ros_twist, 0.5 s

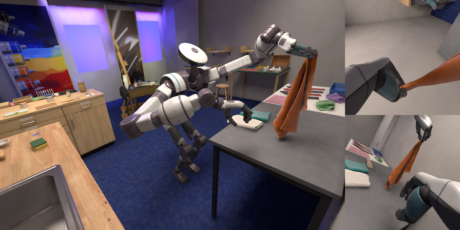R 689 -198 986, 26 29 -92, 59 71 39, 40, tips 21 28 153, 30 88 154, 6 88 154. L 870 95 1301, 87 28 -41, -31 95 0, 0, tips 19 -45 154, 25 -64 155, 5 -60 154. Base. Camera 1065 -971 1407, -72 57 -41, 65 76 -8

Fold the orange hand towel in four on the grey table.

right_twist: {linear: {x: 0.007, y: -0.002, z: -0.007}, angular: {x: 0.09, y: 0.13, z: -0.09}}
right_gripper: {position: 0.040}
right_thumb: {thumb_x: 0.000, thumb_y: 0.000, thumb_z: 0.000}
right_index: {index_x: 0.000, index_y: 0.000, index_z: 0.000}
right_middle: {middle_x: 0.000, middle_y: 0.000, middle_z: 0.000}
left_twist: {linear: {x: -0.008, y: -0.004, z: 0.003}, angular: {x: -0.07, y: 0.04, z: 0.10}}
left_gripper: {position: 0.000}
left_thumb: {thumb_x: 0.000, thumb_y: 0.000, thumb_z: 0.000}
left_index: {index_x: 0.000, index_y: 0.000, index_z: 0.000}
left_middle: {middle_x: 0.000, middle_y: 0.000, middle_z: 0.000}
cmd_vel: {linear: {x: 0.001, y: 0.001}, angular: {z: 0.001}}
